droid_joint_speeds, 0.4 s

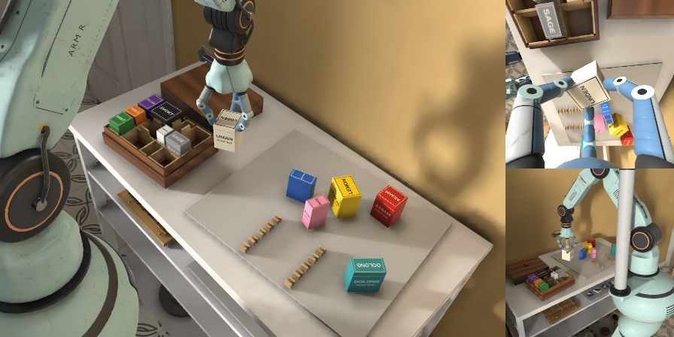R joints -15 32 106 -3 37 48, 473 121 168, 1 -1 -100, 86 -51 1, 53, tips 0 -36 146, 27 16 146, -32 17 146. Torso joints 322. Base. Camera -69 -485 824, 51 49 -71, 73 -68 5

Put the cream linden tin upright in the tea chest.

[-0.42, 0.07, -0.10, -0.03, 0.04, 1.29, 0.73, 0.000, 0.000, 0.000, 0.002, 0.002, 0.002, 0.000, 0.000, 0.000, 0.000, 0.000, 0.000, 0.000]
